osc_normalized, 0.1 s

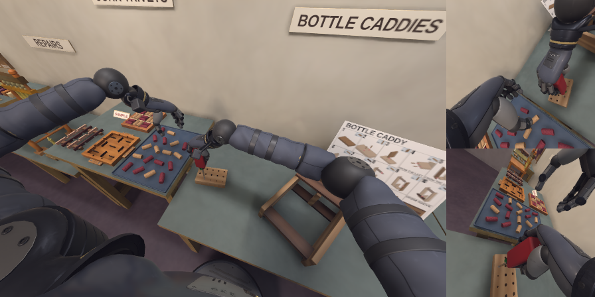R 452 252 200, -2 7 -100, 30 95 6, 32, tips -6 23 121, 22 65 124, 5 73 125, -12 72 122, -27 68 109. L 471 359 313, 0 -1 -100, -88 48 0, 59, tips 15 -10 124, 21 -83 125, 4 -83 125, -13 -83 121, -27 -86 109. Base. Head 20 47. Camera 124 27 673, 64 23 -73, 34 -94 0

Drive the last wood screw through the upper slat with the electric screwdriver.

[0.003, 0.001, -0.008, 0.000, 0.000, 0.000, 0.65, 0.000, 0.000, 0.000, 0.000, 0.000, 0.000, 0.000, 0.000, 0.000, 0.000, 0.000, 0.000, 0.000, 0.000, 0.000, 0.000, 0.000, 0.000, 0.000, 0.000, 0.000, -0.22, 0.000, 0.000, 0.000, 0.000, 0.000, 0.000, 0.000, 0.000, 0.000, 0.000, 0.000, 0.000, 0.000, 0.000, 0.000, 0.000, 0.000, 0.000, 0.000, 0.000]
